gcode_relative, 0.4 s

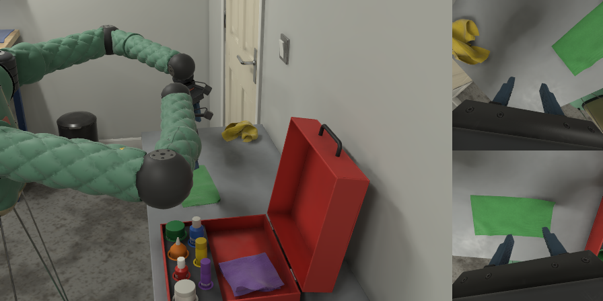R 657 -4 109, 16 -3 -99, 36 -93 9, 59. L 692 256 126, 15 7 -99, -75 -64 -16, 52. Base. Camera 532 -1376 831, 15 88 -45, 99 -17 1

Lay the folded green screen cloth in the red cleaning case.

T1 G91 G1 X11.7 Y24.0 Z2.8 A1.1 B6.0 C-10.9 S68.3
T2 G91 G1 X30.8 Y21.0 Z9.5 A-2.9 B5.7 C9.5 S57.9
